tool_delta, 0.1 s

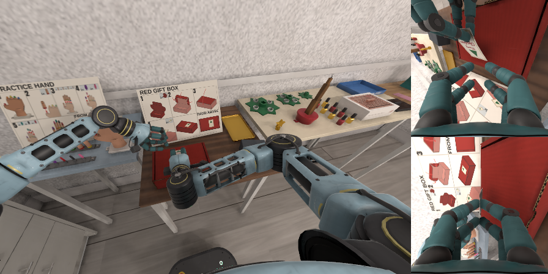R -104 447 330, -22 50 84, 12 87 -48, 0, tips 19 -5 131, 19 6 131, -19 6 130, -19 -6 130. L -179 429 382, 61 76 21, -75 65 -15, 17, tips 19 17 131, 19 -17 131, -19 -17 131, -19 17 131. Base. Head -15 46. Camera 586, 0 72 70, 100 0 0

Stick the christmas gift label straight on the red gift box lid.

R500502502500500500501t500510495i500486493m500489495r500510495 L500499503500500500501t500500500i500500500m500500500r500500500 B500500500
